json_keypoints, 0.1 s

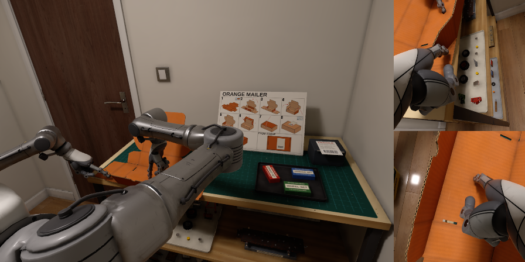R 609 -81 903, -27 -57 -77, 33 70 -63, 0, tips 29 90 94, 29 161 97, 6 44 69, -10 41 63. L 560 293 864, -7 12 -99, -47 87 14, 0, tips 29 -91 94, 30 -154 105, 5 -43 69, -11 -41 64. Base. Camera -43 -444 1419, 86 30 -41, 29 -95 -7
{"right": {"points": [640.5, -12.5, 996.2, 605.3, -88.5, 909.7, 611.9, -74.5, 897.0], "thumb": [28.7, 89.9, 94.5], "index": [29.0, 160.6, 96.8], "middle": [5.6, 44.2, 68.7], "ring": [-10.5, 40.9, 63.1]}, "left": {"points": [567.8, 278.5, 982.6, 555.2, 301.5, 865.0, 564.6, 284.1, 862.3], "thumb": [28.8, -90.8, 94.0], "index": [29.7, -154.2, 104.9], "middle": [5.3, -43.0, 69.2], "ring": [-10.9, -41.0, 63.6]}, "base": [0.0, 0.0, 0.000]}

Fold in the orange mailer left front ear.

{"right": {"points": [640.2, -10.1, 982.0, 603.0, -92.1, 902.1, 609.0, -78.9, 888.3], "thumb": [29.0, 90.8, 94.6], "index": [29.6, 149.6, 109.7], "middle": [6.3, 43.0, 68.5]}, "left": {"points": [603.2, 253.8, 998.4, 591.7, 285.6, 882.8, 598.8, 267.3, 878.8], "thumb": [28.8, -90.8, 94.1], "index": [28.2, -153.7, 106.4], "middle": [5.5, -42.8, 68.9]}}
